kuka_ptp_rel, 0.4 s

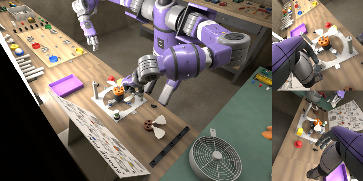R joints 142 87 -121 122 116 -61 -46, 362 -259 194, 0 0 -100, 28 96 0, 70, tips 15 4 125, 24 89 125, 6 89 125, -10 40 66. L joints 129 56 -115 97 126 -64 -56, 458 201 185, -8 12 -99, -5 99 13, 0, tips 18 -35 106, 19 -54 108, 6 -44 67, -10 -41 60. Torso joints 471. Base. Camera 841 566 727, -52 -49 -70, -72 70 4

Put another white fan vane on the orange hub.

R: PTP_REL {A1 -0.21, A2 -0.10, A3 -0.22, A4 -0.09, A5 -0.04, A6 0.23, A7 -0.14}
R: GRIP(69.9)
L: PTP_REL {A1 -2.21, A2 -16.79, A3 1.91, A4 -4.27, A5 0.88, A6 -1.58, A7 6.46}
SET_torso({t1 1.1})
